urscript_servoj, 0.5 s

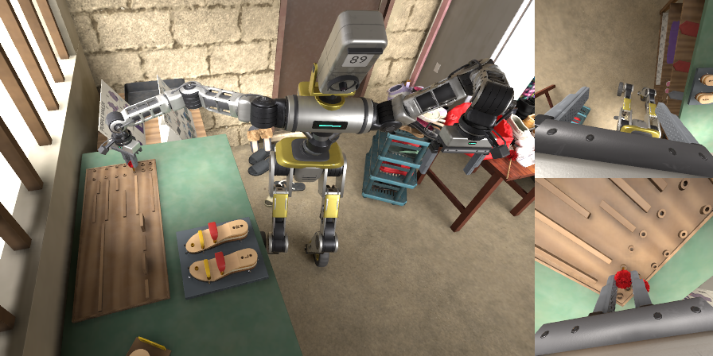R joints 100 123 -107 60 -92 82 -36, 15 -740 842, -3 1 -100, -43 -90 0, 24. L joints 155 33 -131 80 139 -103 33, 412 231 1230, 0 0 -100, 0 -100 0, 110. Torso joints 377. Base. Camera 983 -289 1787, -69 7 -72, 4 100 6
servoj([1.7423, 2.1446, -1.8621, 1.0437, -1.6024, 1.4258, -0.6341]) # right
rq_move(200) # right
servoj([2.6991, 0.5730, -2.2809, 1.3923, 2.4200, -1.7981, 0.5759]) # left
rq_move(0) # left
set_torso([0.377])
set_base([0.000, 0.000, 0.0000])

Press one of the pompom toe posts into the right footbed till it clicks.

servoj([1.6685, 2.1783, -1.7393, 1.3688, -1.6225, 1.5068, -0.3534]) # right
rq_move(228) # right
servoj([2.6988, 0.5742, -2.2814, 1.3963, 2.4194, -1.7951, 0.5774]) # left
set_torso([0.379])
set_base([0.000, 0.000, -0.0001])
